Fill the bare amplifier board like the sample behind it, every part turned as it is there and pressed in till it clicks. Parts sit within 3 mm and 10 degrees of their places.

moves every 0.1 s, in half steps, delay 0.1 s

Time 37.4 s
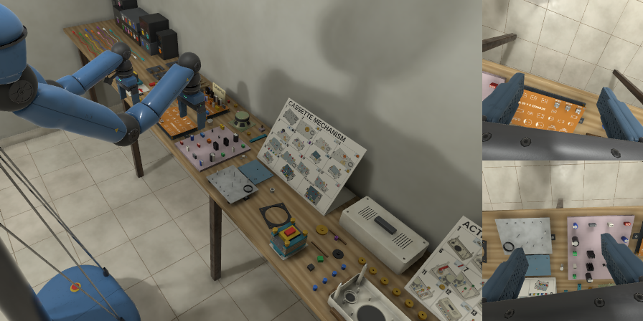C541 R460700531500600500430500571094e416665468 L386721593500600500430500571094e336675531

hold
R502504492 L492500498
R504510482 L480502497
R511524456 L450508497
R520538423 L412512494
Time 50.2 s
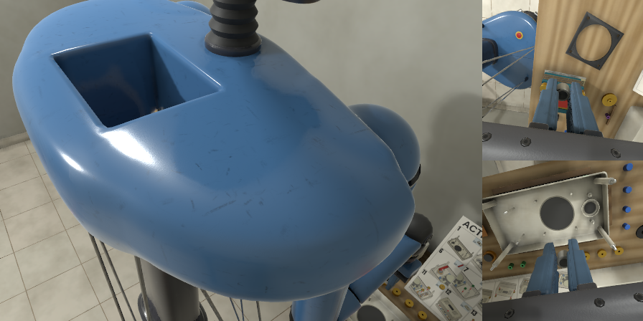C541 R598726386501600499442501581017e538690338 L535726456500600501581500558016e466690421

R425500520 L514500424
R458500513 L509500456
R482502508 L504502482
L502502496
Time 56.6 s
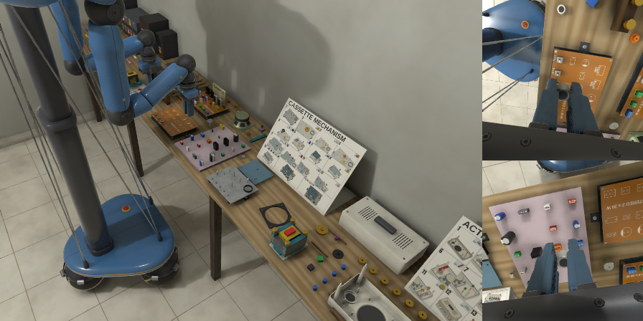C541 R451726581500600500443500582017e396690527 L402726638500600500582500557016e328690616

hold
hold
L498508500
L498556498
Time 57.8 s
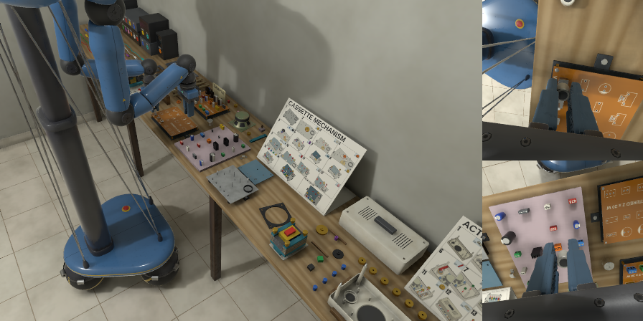C541 R451726581500600500443500582017e396690527 L401759636500600500581500558016e324689615

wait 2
L502502498
L504504498
L502506498
L500508500
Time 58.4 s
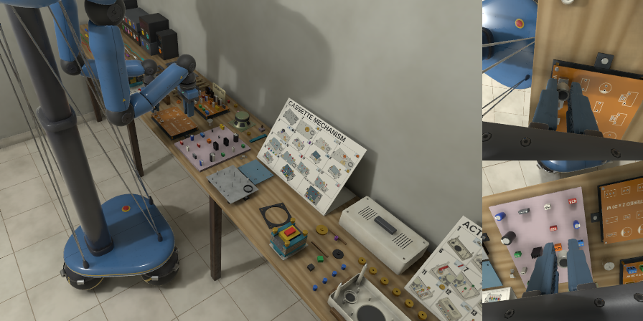C541 R451726581500600500443500582017e396690527 L401759636500600500582500558016e325689616

L500508500
L500506500
hold
hold
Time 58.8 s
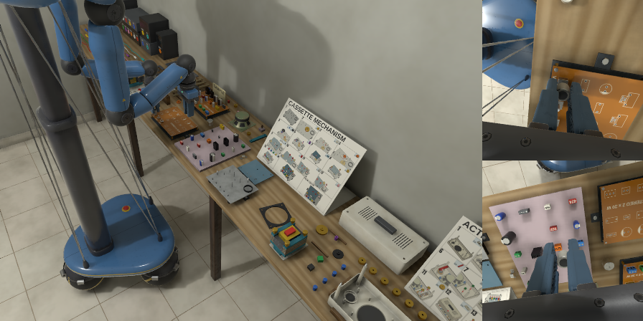C541 R451726581500600500443500582017e396690527 L401760636500600500581500558016e325689616

hold
hold
hold
L500502500
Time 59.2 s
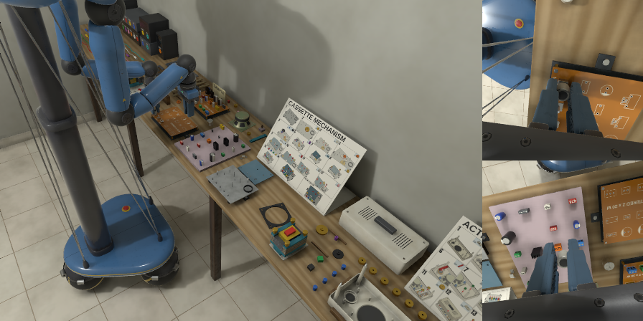C541 R451726581500600500443500582017e396690527 L401761636500600500582500558016e325689616

L500508500
L500510500
L500510500
L500510500
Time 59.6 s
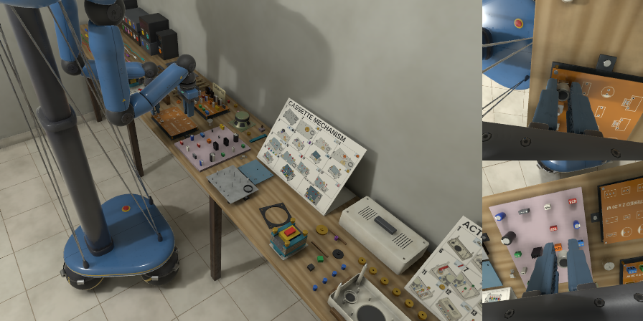C541 R451726581500600500443500582017e396690527 L401762636500600500582500558016e325689616

L498514500
L498518500
L498522498
hold
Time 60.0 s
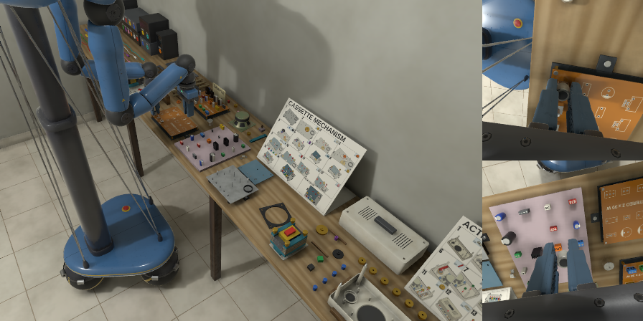C541 R450726581500600500443500582017e396690527 L401763636501600500582500558016e325689616

hold
L498512498
L498502498500500502510
L498500498500500502508
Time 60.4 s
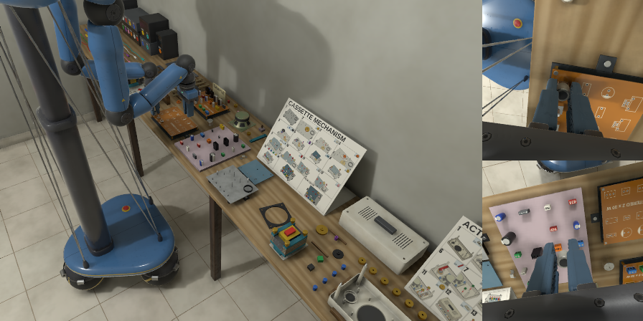C541 R450726581500600500443500582017e396690527 L401763636501600500581499558016e325689616

hold
hold
R498500500
R490506508 L500492500
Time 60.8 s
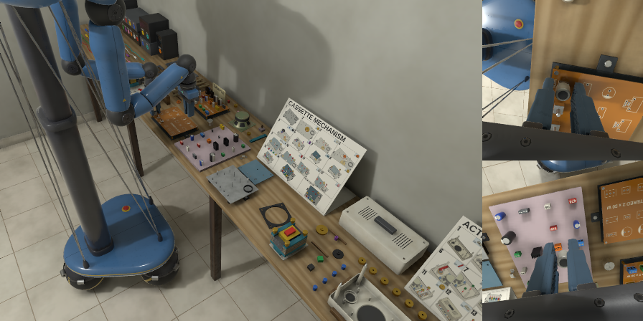C541 R451726581500600500443500582017e396690527 L401763636500600500582500558024e325689616

R479514519 L500482502
R455532543 L500466502
R430550566 L498454502
R418558578 L494460508
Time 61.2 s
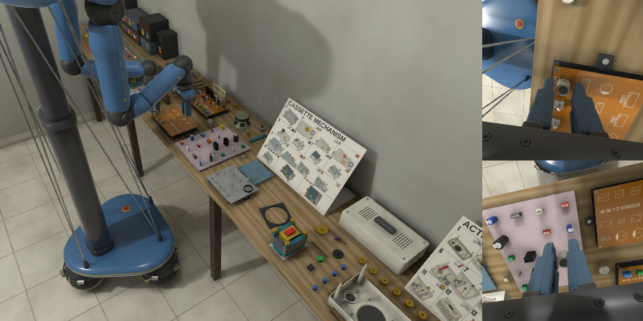C541 R445730586500600500443500582017e396690526 L401758636500600500581500558024e324689615

R414560582 L484476518500500500512
R410562584 L465490537
R412562584502498502500 L446496559
R414558582 L438500566
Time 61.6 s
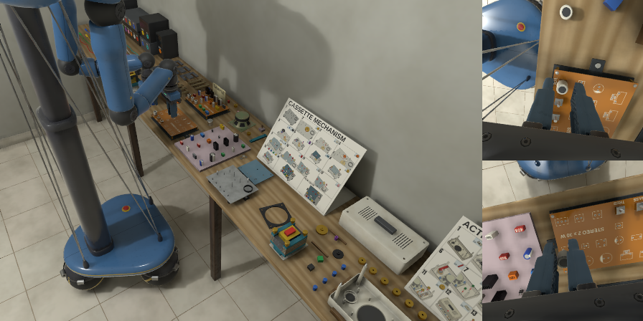C541 R427743604501600500443501582017e399690529 L397752640500600500582500558024e322688613

R422554574 L440502564
R445544551 L457508545
R469530529 L475516525
R488520514 L490530510
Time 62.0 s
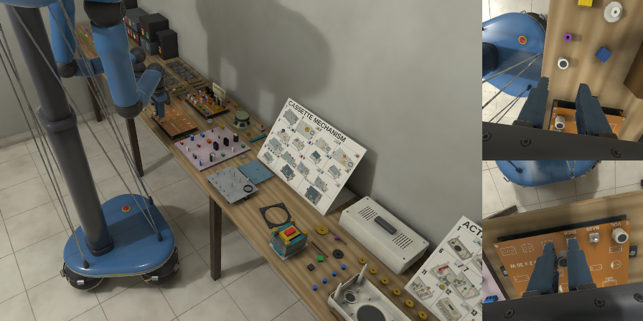C541 R410755619500600500442501581017e401690540 L385753653500600500581500558036e320688606

R498514502 L498540502
R502508500 L500534500
L500520500500498500500
L500508500
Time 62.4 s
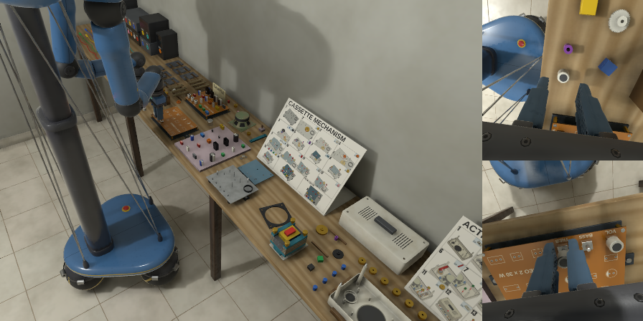C541 R409759620500600500442500581017e401689541 L383760655500600500582500558036e321688606

hold
hold
hold
hold
R500502498
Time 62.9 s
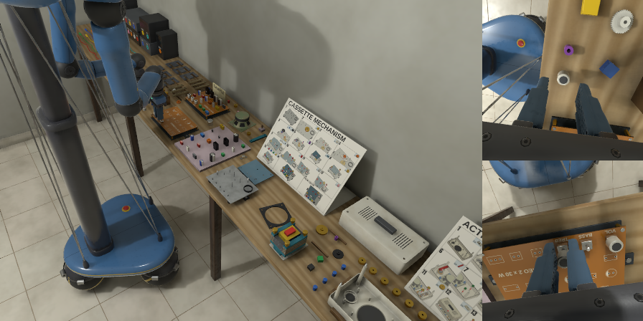C541 R409759620500600500442500581017e401689541 L383761655500600500581500559036e322688606

R502504498
R502508498
R500508500
R500508500
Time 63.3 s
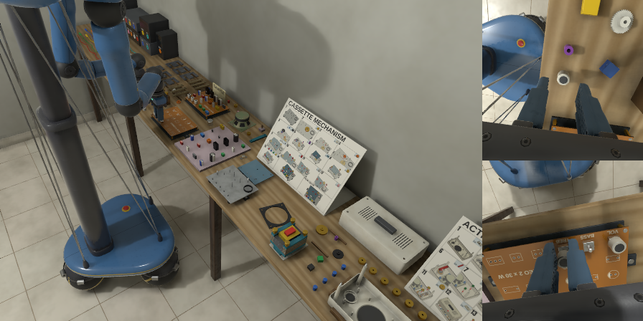C541 R409760620500600500442500581017e401689541 L383761655500600500581500559036e322688606

R500506500
hold
hold
R500500500
R500504500
